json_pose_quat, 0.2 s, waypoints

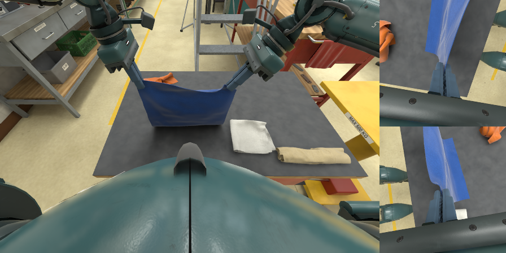R 433 -119 1040, -2 54 -84, 100 -1 -3, 3. L 440 143 1040, -2 -20 -98, -100 0 2, 2. Base. Head 0 54. Camera 102 0 1299, 58 0 -81, 0 -100 0
{"right": {"position": [0.433, -0.119, 1.040], "rotation": [0.208, -0.684, -0.673, -0.190], "gripper": 0.003}, "left": {"position": [0.440, 0.143, 1.040], "rotation": [0.079, 0.706, -0.701, 0.065], "gripper": 0.002}, "base": [0.000, 0.000, 0.000], "head": [0.001, 0.950]}

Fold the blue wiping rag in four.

{"right": {"position": [0.415, -0.119, 1.024], "rotation": [0.214, -0.684, -0.673, -0.183], "gripper": 0.006}, "left": {"position": [0.420, 0.143, 1.024], "rotation": [0.086, 0.706, -0.700, 0.058]}}
